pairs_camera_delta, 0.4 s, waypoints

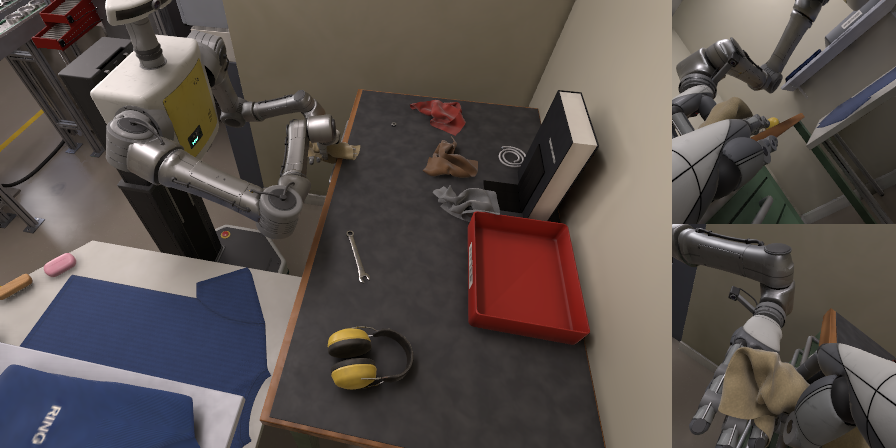R -33 -238 1368, 0 63 78, 21 -76 61, 0, tips 19 49 131, 25 61 134, 7 60 134, -11 60 132. L -97 -216 1448, 2 98 20, -2 -20 98, 39, tips 31 -105 101, 29 -155 105, 5 -166 110, -19 -158 104. Base. Camera 1820, -1 -62 -78

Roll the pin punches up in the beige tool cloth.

R: position x=+1 y=-5 z=-6 rotation rx=+0.0 ry=+0.0 rz=-0.1 thumb thumb_x=+0 thumb_y=+11 thumb_z=-5 index index_x=-2 index_y=-10 index_z=-3 middle middle_x=+0 middle_y=-2 middle_z=-1 ring ring_x=+0 ring_y=-2 ring_z=+0 | L: position x=-1 y=-2 z=-2 rotation rx=-0.2 ry=+0.0 rz=-0.1 grip=+1 thumb thumb_x=+0 thumb_y=+1 thumb_z=+0 index index_x=+0 index_y=-1 index_z=-1 middle middle_x=+0 middle_y=+0 middle_z=+0 ring ring_x=-1 ring_y=+0 ring_z=-1 | base forward=+0 left=+0 turn_left=+0.0
